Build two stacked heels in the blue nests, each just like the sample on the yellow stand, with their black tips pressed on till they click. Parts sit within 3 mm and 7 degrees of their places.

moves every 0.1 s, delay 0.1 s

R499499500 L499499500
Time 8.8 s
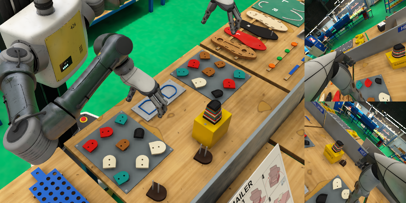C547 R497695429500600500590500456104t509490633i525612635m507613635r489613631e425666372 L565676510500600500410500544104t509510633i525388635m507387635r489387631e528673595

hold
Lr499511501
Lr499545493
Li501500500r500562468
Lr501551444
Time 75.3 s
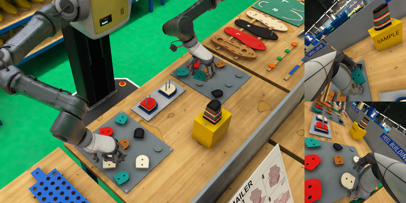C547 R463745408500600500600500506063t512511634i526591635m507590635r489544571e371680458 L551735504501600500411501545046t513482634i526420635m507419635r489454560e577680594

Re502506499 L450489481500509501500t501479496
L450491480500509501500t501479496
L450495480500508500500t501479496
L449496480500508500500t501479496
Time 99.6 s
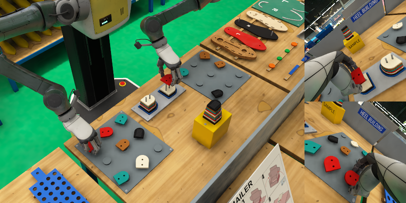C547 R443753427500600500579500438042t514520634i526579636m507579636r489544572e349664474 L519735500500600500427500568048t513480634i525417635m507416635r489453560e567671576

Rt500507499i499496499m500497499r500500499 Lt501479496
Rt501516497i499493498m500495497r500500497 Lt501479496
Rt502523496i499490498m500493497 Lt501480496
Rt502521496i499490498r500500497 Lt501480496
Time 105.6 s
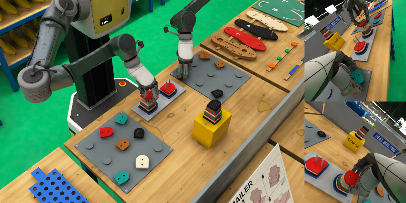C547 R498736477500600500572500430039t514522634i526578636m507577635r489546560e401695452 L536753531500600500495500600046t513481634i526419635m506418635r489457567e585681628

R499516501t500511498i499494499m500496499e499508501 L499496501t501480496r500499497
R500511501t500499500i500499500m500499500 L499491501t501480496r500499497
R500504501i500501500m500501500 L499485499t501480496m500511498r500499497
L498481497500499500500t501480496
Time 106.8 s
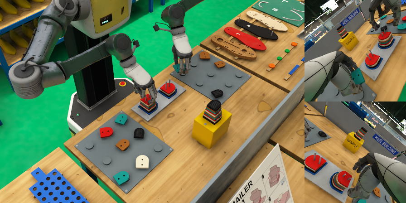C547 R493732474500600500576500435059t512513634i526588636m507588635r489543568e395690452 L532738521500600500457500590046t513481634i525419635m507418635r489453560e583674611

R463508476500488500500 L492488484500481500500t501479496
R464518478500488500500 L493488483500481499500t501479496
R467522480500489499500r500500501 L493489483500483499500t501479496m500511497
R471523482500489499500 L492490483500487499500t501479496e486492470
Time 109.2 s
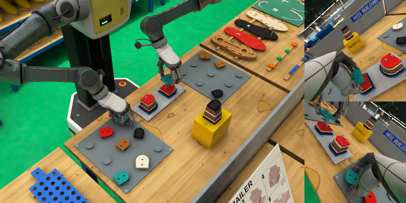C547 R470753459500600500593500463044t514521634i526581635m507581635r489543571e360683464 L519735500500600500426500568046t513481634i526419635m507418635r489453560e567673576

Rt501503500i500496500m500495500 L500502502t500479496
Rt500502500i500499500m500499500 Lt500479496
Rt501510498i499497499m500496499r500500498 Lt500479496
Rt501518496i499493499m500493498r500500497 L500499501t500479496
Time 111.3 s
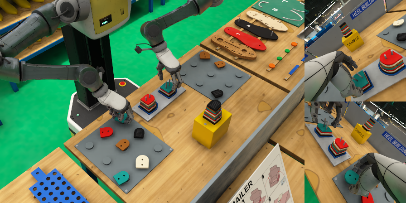C547 R471748459500600500593500463038t514524634i525578635m507578635r488547560e360681464 L520738501500600500424500565064t512490634i526410635m507409636r489455565e567675576

R515479508500511500500t501520495 L529488536500488500500r500502504
R518481510500514500500t501520495 L533500542501489500500t500499500
R518482510500515500500t501520495e528512486 L534506543501489500500
R518483510500514500500t501519495e532511486 L532508542501488499500
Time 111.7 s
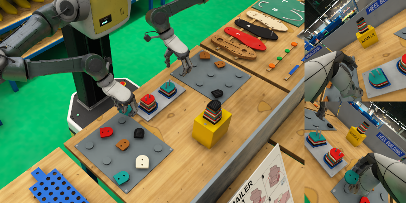C547 R477740462500600500587500451037t514524634i525578635m507578635r488547560e366683460 L530732514499600500415500552065t512490634i526409635m507408636r489457571e574670588

R518484510500514501500t500519495e533510487 L532509542501488499500
R518485511500512501500t500519495 L532509542500488500500
R519484510499509500500t500519495 L533509542500488500500
R516489509499505500500t500519495 L533510543501488500500e510503543
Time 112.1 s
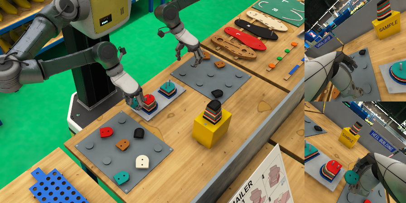C547 R484733466500600501576500435037t514524634i525578635m507578635r488547560e379687455 L543735530500600499407500537065t512490634i526409635m507408636r489457571e581671604

R511493507t500519496 L531509541501489500500e507500542
R505497504t500519496 L526507536501491500500
R502498502t500519496 L521506529500492500500e503512532
Rt500520495 L519505525500493499500e504543532
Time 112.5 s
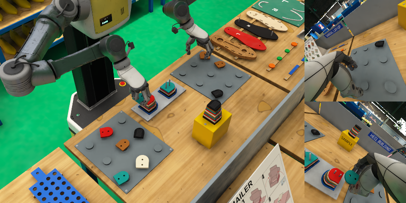C547 R489730468500600500573500431038t514524634i525578635m507578635r488547560e387689453 L556739547499600500403499523065t512490634i526409635m507408636r489457571e584672622

Rt500520495 L520507526500492499500e501560534
Rt500519495 L522510529501490500500e498548533
Rt500519495 L517510523501489500500e498521521
Rt500519495 L509510513500490499500e499506506
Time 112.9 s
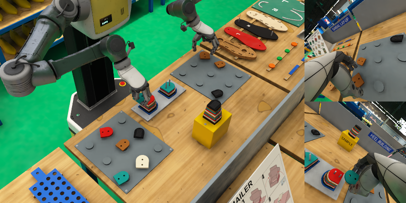C547 R490730468500600500573500431037t514524634i525578635m507578635r488547560e387689453 L565742557499600500401499511065t512490634i526409635m507408636r489457571e585690637

Rt500519495 L502507504500494499500e500502498
Rt500519495 Le500500496
R499499501t500519496
Rt500519496
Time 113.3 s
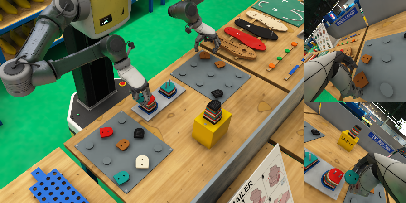C547 R490730468500600500573500431037t514524634i525578635m507578635r488547560e387689453 L567745560500600500400500501065t512490634i526409635m507408636r489457571e585691639

Rt500519496 L500499501
R505500507t500519495
R513500515500501500500t500519495 L500499500500499500500i500501500m500501500e501495499
R518502520t499519495 L500505500t501497500i500503500m500504500e501492497
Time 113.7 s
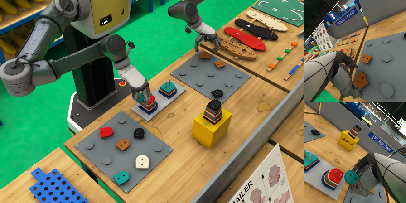C547 R490730469500600500573500431038t514524634i525578635m507578635r488547560e388689453 L567745560500600500400500502065t512490634i526409635m507408636r489457571e585691638

R517504519t499519495 L500513501t500496500m500502500e501491497
R511506514t499519495 L499516501t500501500i500501500e500498496
R505506508t499519495 L499514501t500499500i500501500m500502500e500504499
R501506503t499519496 L499509501t501496500i500505500m500505500e500504500
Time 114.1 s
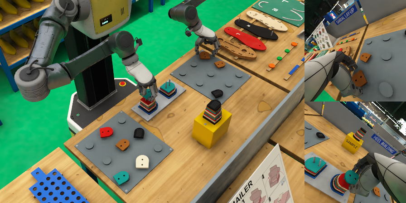C547 R497732476500600500572500431037t514524634i525578635m507578635r488547560e400694452 L567750560500600500400500501060t512487634i526412635m507411636r489457571e585688637

R500505501t499519496 L499506501t501496500m500506500e500503500
R500503501t499519495 Lt501496500i500505500m500506500e500503500
R499503501t499519495 Lt501496500i500505500m500506500
R499503501t499519495 Lt501496500i500505500m500506500
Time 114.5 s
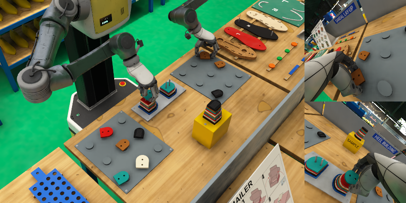C547 R497735477500600500572500431038t514524634i525578635m507578635r488547560e400696452 L567753560500600500400500501051t513484634i526417635m507417636r489457571e585690637

R499502500t499519495 Lt500501500i500505500m500501500
R500501501t499519495 Li500505500m500500499
Rt499519496 Lt501492499i499502500m500504499
R499500501t499519496 Lt502483498i499504499m500508498r500499497
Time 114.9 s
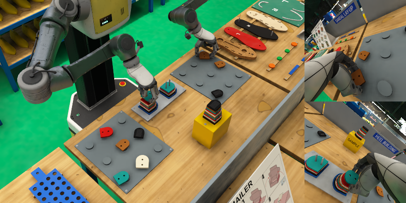C547 R497736477500600500572500431037t514524634i525578635m507578635r488547560e400697452 L567753560500600500400500501048t513485634i526422636m507420636r489457571e585690637

Rt499519495 Lt502476496i499508498m500511497r500500497
Rt499519495 Lt502478496r500500497
Rt499519495 Lt502478496i499510498m499512497r500500497
R500500500t499519495 Lt502479496r500500497
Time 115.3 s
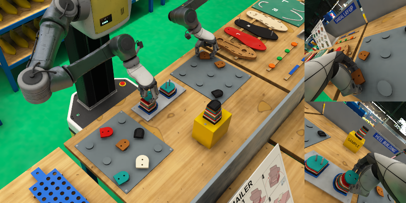C547 R497736477500600500572500431037t514524634i525578635m507578635r488547560e400697452 L567753560500600500400500501044t513481634i526422635m507421635r489457568e585690637

R500506501t499519496 Lt502479496r500499497
R499510501t499513498i500494499m500494499 L499498500t502478496r500499497
R499509501t500503500i500498500m500499500 L499493500t501478496r500499497
R499504500t500500499i500501500m500501500 L497486498500501500500t501478496r500499497
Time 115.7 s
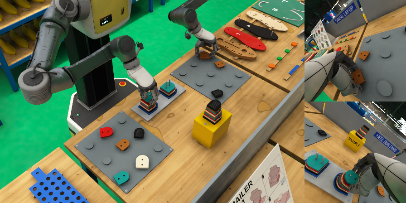C547 R497738477500600500572500431038t514524634i526578635m507578635r488547560e400698452 L567752560500600500400500501044t513481634i526422635m506421636r489456564e585690637

Rt500500499 L491478491t501478496e501484484
Rt500500499i500501500m500501500 L484476481500503500500t501478496r500499499e502471471
Rt500499500i500501500 L476479470500509500500t501478495r500499499e500466462
R499496500t500498501i500503500m500503500 L471484464500515500500t501478495r500499499e497475459
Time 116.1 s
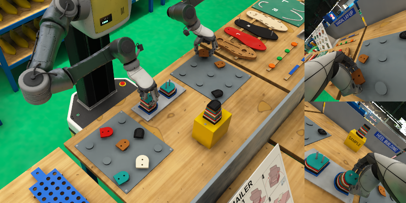C547 R497740477500600500572500431041t514522633i526580635m507579635r488547560e400699452 L564745556500600500400500503044t513482634i526422635m506421636r489455561e585683631

R499485500t499494501i500506500m500506500r500499503 L469487462500519500500t501478496
R500476494500498500500t499491500i500509500m500509500r501497507 L469487462500519500500t501479496m500512496
R499478479500493500500t499492500m500508500r501497507 L470488462499519500500t501479496
R497484464500488500500i500504500r500498506 L470488461499519500500t501479496e492496466
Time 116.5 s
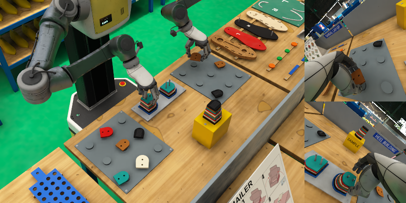C547 R497735476500600500573500431054t513516634i526586636m507586636r489545564e399696452 L552740541500600501404500526044t513481634i526422635m506421636r489454560e584676615

R496494454500486500500r500500504 L469488461499519501500t501479496e491493468
R496502452500486499500r500500503 L469488462500518501500t501479496
R496507452500487499500 L469488462499518500500t501479496
R497509452500487499500 L471488463499518500500t501479496
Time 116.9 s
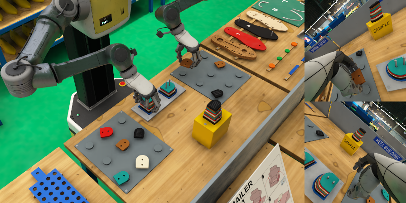C547 R496732459499600500584501446063t512511634i526590636m507590635r489544570e388688453 L540735525500600501414500551044t513481634i526422635m507421635r489454560e580674601

R497509452499486499500 L474489467499514501500t501479496
R497508452499486499500 L478491473499509501500t501479496e488496476
R497509453499487499500 L484494482t501479496e492496483
R497509453500487500500 L491497490499502500500t501479496
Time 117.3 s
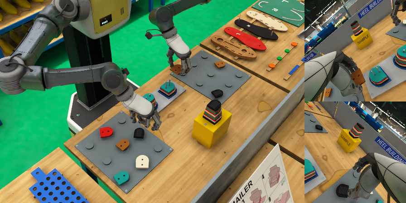C547 R495736438500600500593500463063t512511634i526590636m507590635r489544571e383686454 L529731510500600501426500567044t513481634i526422635m507421635r489454560e574672589

R497508453499486500500 L497498496t500479496
R497508455499486500500 Lt500479496
R497510459499487500500 Lt500479496
R498510466499487500500 Lt500479496
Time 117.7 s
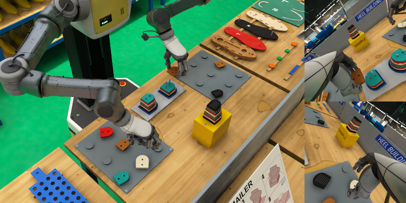C547 R494740418500600501598500482063t512511634i526590636m507590635r489544571e387687453 L526730507500600500427500568044t513481634i526422635m507421635r489454560e573671586

R498510480499489500500 Lt500479496
R499508492499492500500 Lt500479496
R499504500499496500500 Lt500479496
R499500501 Lt500479496
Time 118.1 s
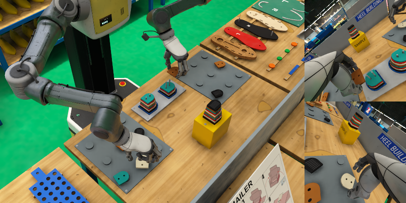C547 R493745408500600501600500498063t512511634i526590636m507590635r489544571e393690452 L526730507500600500427500568044t513481634i526422635m507421635r489454560e573671586

Lt500479496
Lt500479496
Lt500479496
Lt500479496
R501498502 Lt500479496
Lt500479496
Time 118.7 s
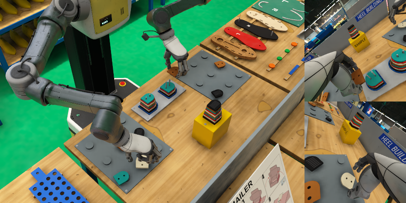C547 R493745408500600500600500499063t512511634i526590636m507590635r489544571e393691452 L526730507500600500427500568044t513481634i526422635m507421635r489454560e573671586

Lt500479496
R500498502 Lt500479496
Lt500479496
Lt500479496
L494500496t500479496
Ri500499500m500499500 L487500488t500479496
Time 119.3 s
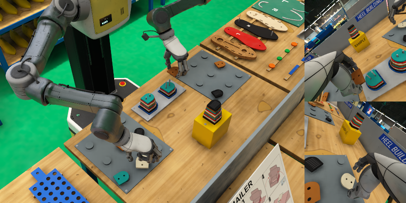C547 R493745409500600500600500499063t512511634i526590636m507590635r489544571e393691452 L526730507500600500427500568044t513481634i526422635m507421635r489454560e573671586

R499505501t501503500i500497500m500497500 L484502484t500479496
R499513501t500505500i500498500 L484504485t500479496
R500516502t500500499m500499500 L489506490t499479496
R501513502t500502500i500498500m500498500 L495506495t499479496
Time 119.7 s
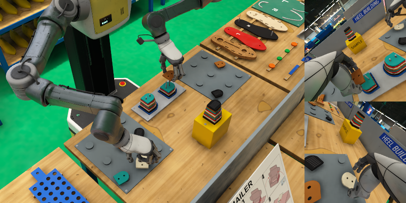C547 R493748408500600500600500499058t512514634i526588636m507588635r489544571e393692452 L521732501500600501427500568044t513481634i526422635m507421635r489454560e568673578

R501508502t501504500i500495500m500495500e504504500 L499505500t499479496
R500505502i500495500m500495500e503502500 L499504502t499479496
Rt501504500i500495500m500495500e502500500 L499503502t499479496
Rt501504500i500495500m500495500 L499503501t499479496
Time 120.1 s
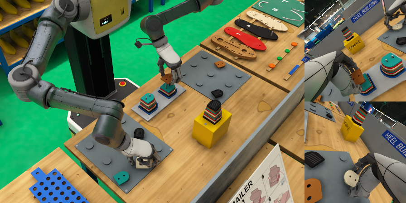C547 R493752409500600500600500499050t513517634i526584636m507584635r489544571e394693452 L519734500500600500427500568044t513481634i526422635m507421635r489454560e567675576

Rt501504500i500494500m500495500 L500503501t499479496
Rt500499500i500498500m500495500 L500503501t499479496
Rt500504499i500498499m500498499 Lt499479496m500512496
Rt501513498i499495499m500496498r500500498 Lt499479496
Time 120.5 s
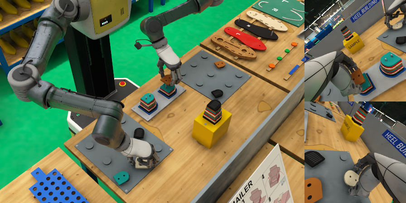C547 R493752409500600500600500499044t513518634i526579636m507579636r489544571e394693452 L519735499500600500427500568044t513481634i526422635m507421635r489454560e567676576

Rt502521496i499492498m500493497r500500497 Lt499479496
Rt502521496i499490498m500491497r500500497 L500499502t499479496
Rt501520496i499489498m500490497r500500497 Lt499479496
Rt501520496r500500497 Lt499479496
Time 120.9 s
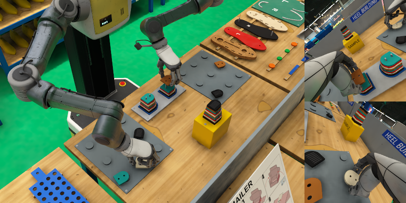C547 R493752409500600500600500499042t514521634i526579635m507578635r489544568e394693452 L519736499500600500427500568044t513482634i526422635m507421635r489454560e567676576

Rt501520496r500500497 Lt499479496
Rt501520496r500501497 L500499502t499479496
Rt501520496m499491498r500501497 Lt499479496
Rt501520496r500501497 Lt499479496
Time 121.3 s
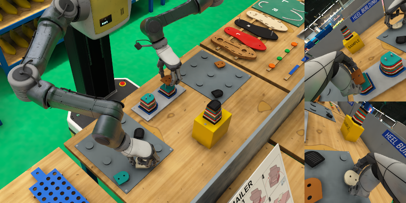C547 R493752409500600500600500499042t514520634i526579635m507578635r489544564e394693452 L519736500500600500427500568044t513482634i526422635m507421635r489454560e567676576

Rt501520496 Lt499479496
Rt501520496r500501498 Lt499479496
Rt501520496 L500502501t499479496
Rt501520496r500502499 L500509501t499479496e500504499
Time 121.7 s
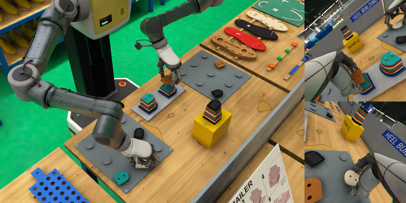C547 R493752409500600500600500499042t514520634i526579635m507578635r489545561e394693452 L519736500500600500427500568044t513482634i526422635m507421635r489454560e567676576

Rt501520496 L500515502t499479496
Rt501520496 L500518502t499479496
Rt501520496 L500518502t499486498i500506499m500508498
Rt501520496 L500511501t500497500i500501500m500502500
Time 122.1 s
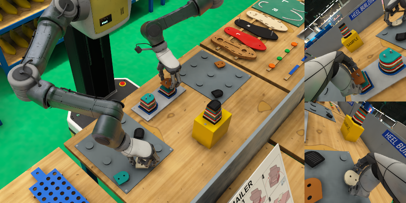C547 R493752409500600500600500499042t514520634i526579635m507578635r489547560e394693452 L519741500500600500427500568044t513481634i526422635m507421635r489454560e567679576

Rt501520496 L500505501t500501500i500499500m500499500
Rt501520496
R500497501t501520496 Li500499500m500499500
R500492501t501520496 Lt500501500i500499500m500499500
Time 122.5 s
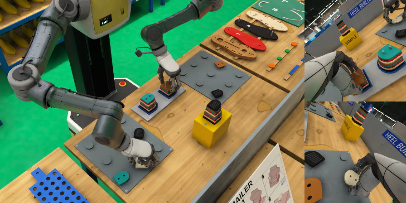C547 R493752409500600500600500499042t514520634i526579635m507578635r489547560e394693452 L519745500500600500427500568047t513484634i526421635m507419636r489454560e567682576

R500485505t501520496 L500496501t500502500i500497500m500498500
R502478515t501520496 L500485502t499505500i500493500m500493500r500501503
R505475527500502500500t501520496 L502474504500501500500t499503500r500502506
R508477540500508500500t501520496 L511466509500503500500t500501500r500503507e509476515
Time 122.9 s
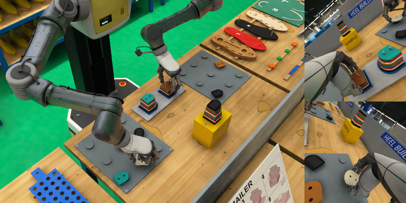C547 R494748411500600500600500499042t514520634i526579635m507578635r489547560e392690452 L519743500500600500427500568053t513486634i526417636m507416636r489454561e567680576

R511481551500513500500t501520496 L521467516500505500500t500499500r500502507e518476529
R512484555500515500500t501520496 L532479524500506500500e523487541
R512485555500516499500t501520496 L539495529500506500500t500499500r500500503e525498549
R512487555501516500500t501520496 L543505531500506500500e524504554
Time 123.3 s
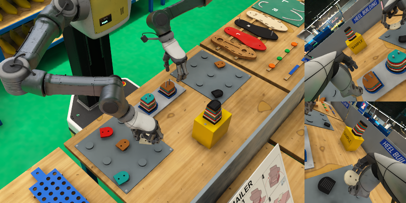C547 R498739429500600499599500483042t514520634i526579635m507578635r489547560e387686453 L527731505500600500431500573058t512487634i526413636m507412636r489457570e574672587

R512486555501516500500t501520496 L542507531500506500500e521502556
R512486554501515500500t501520496 L541508531500506500500
R511487555501515500500t501520496 L541508531500506500500
R512488554501516500500t501520496 L542508530500506500500
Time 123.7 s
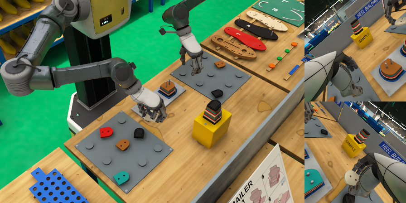C547 R502734451500600499592500462042t514520634i526579635m507578635r489547560e390687452 L544734518500600500438500579057t513486634i526413636m507412636r489457571e582673610

R512491555500516500500t501520496 L542509531500506500500
R512494556500516500500t501520496 L542509531500506500500e502498552
R511497555500514501500t501520496 L541508531500506500500
R510498548501512501500t501520496 L541508531500506500500
